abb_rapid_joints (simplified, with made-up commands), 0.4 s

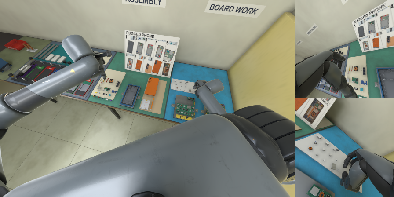R joints -29 32 9 112 13 -55 38, 379 -513 38, -1 0 -100, 83 -55 -1, 2, tips 17 33 107, 25 60 109, 6 43 74, -13 40 66. L joints 56 52 -59 118 39 -83 74, 582 78 268, 0 0 -100, -100 0 0, 96, tips 17 13 122, 29 -106 123, 6 -107 125, -18 -107 121. Torso joints 760. Base. Camera 111 -22 676, 45 -16 -88, -34 -94 0
T_ROB_R: MoveAbsJ [-29.2,32.2,8.5,112.2,12.8,-54.6,37.8], v10, fine, tool0;
T_ROB_R: g_MoveTo 2.1;
T_ROB_R: Set_thumb [17.0,33.1,107.3];
T_ROB_R: Set_index [25.1,59.9,109.0];
T_ROB_R: Set_middle [5.6,43.5,74.0];
T_ROB_R: Set_ring [-13.1,40.2,66.4];
T_ROB_L: MoveAbsJ [55.6,51.8,-59.0,118.3,38.6,-83.4,74.0], v10, fine, tool0;
T_ROB_L: g_MoveTo 96.0;
T_ROB_L: Set_thumb [16.9,12.6,122.0];
T_ROB_L: Set_index [29.1,-106.0,123.5];
T_ROB_L: Set_middle [5.6,-106.9,124.6];
T_ROB_L: Set_ring [-18.0,-107.0,121.0];
Set_torso [759.9];
Set_base [0.0,0.0,0.0];

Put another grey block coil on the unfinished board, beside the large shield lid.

T_ROB_R: MoveAbsJ [-23.3,43.0,9.5,98.5,31.2,-45.2,23.1], v200, fine, tool0;
T_ROB_R: g_MoveTo 3.3;
T_ROB_R: Set_thumb [17.0,32.6,107.4];
T_ROB_R: Set_index [25.2,60.2,109.0];
T_ROB_R: Set_middle [5.6,43.6,74.4];
T_ROB_R: Set_ring [-13.4,40.0,66.2];
T_ROB_L: MoveAbsJ [55.6,51.9,-59.0,118.4,38.6,-83.4,74.0], v10, fine, tool0;
